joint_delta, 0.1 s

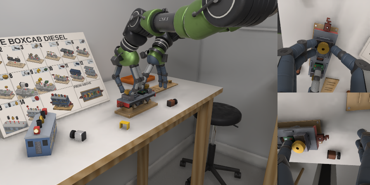R joints -3 16 62 49 -79 84, 554 -97 68, 1 14 -99, -2 -99 -14, 126, tips 0 -75 145, 12 74 146, -12 74 146. L joints -22 11 75 -20 -54 -145, 558 56 89, -4 -1 -100, 99 9 -4, 28, tips 0 24 145, 12 -22 146, -12 -22 146. Torso joints 843. Base. Camera 26 689 351, 58 -76 -31, -79 -61 2

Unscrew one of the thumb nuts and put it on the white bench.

R493501492479510508491t500513504i500500500m500500500 L500501498500499501492t500495500i500504500m500504500 B500500500
